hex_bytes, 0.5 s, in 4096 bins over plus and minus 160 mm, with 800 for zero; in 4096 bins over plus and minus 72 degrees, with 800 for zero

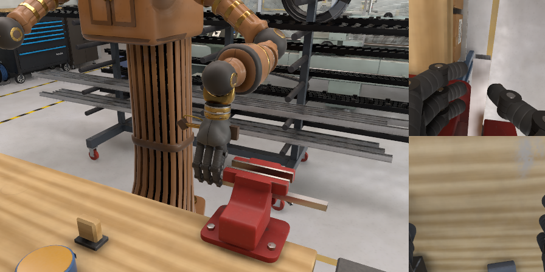R -764 261 830, 0 100 0, 89 0 -45, 126, tips 0 -75 145, 23 74 147, 0 74 147, -23 74 147. L 24 417 721, -4 100 -7, 44 8 89, 21, tips 0 20 145, 23 -19 147, 0 -19 147, -23 -19 147. Camera 495, 0 40 92, 100 0 0

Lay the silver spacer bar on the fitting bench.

8008008008008008000008008008008008008008008008008008008008007FD815800800800FFF8007F17F6800823803800825802800866802
